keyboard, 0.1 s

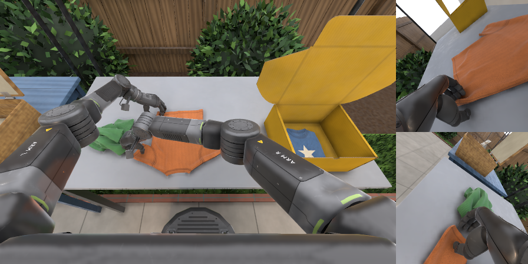R -269 615 324, 3 100 -1, -97 3 26, 36, tips 15 21 124, 21 72 125, 4 72 125, -12 72 122, -28 75 109. L -211 615 528, 3 100 1, -98 3 -21, 33, tips 15 -23 124, 21 -71 125, 4 -71 125, -13 -71 122, -28 -73 109. Base. Head 0 54. Camera 631, 0 82 57, 100 0 0

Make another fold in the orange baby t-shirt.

R> d1 x9 middle 0 -1 0 ring 0 -1 0 L> d1 x9
